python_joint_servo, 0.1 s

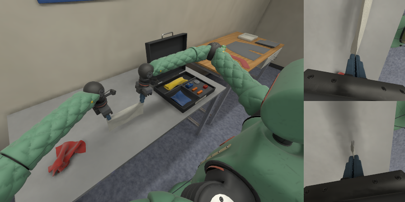R joints 100 30 -95 114 -82 78 -7, 659 38 171, 0 14 -99, -100 0 0, 2. L joints 105 61 -101 120 -79 81 -33, 660 270 172, 0 -14 -99, -100 0 0, 2. Torso joints 599. Base. Camera 144 409 772, 54 -48 -69, -64 -77 4
right.servo_j([1.737, 0.532, -1.653, 1.987, -1.430, 1.368, -0.128])
right.gripper.move(0.002)
left.servo_j([1.834, 1.071, -1.770, 2.097, -1.380, 1.415, -0.572])
left.gripper.move(0.002)
torso.move(0.599)
base.move(0.000, 0.000, 0.000)

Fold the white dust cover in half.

right.servo_j([1.741, 0.579, -1.653, 2.060, -1.430, 1.368, -0.102])
right.gripper.move(0.000)
left.servo_j([1.832, 1.069, -1.762, 2.161, -1.382, 1.409, -0.506])
left.gripper.move(0.000)
torso.move(0.598)
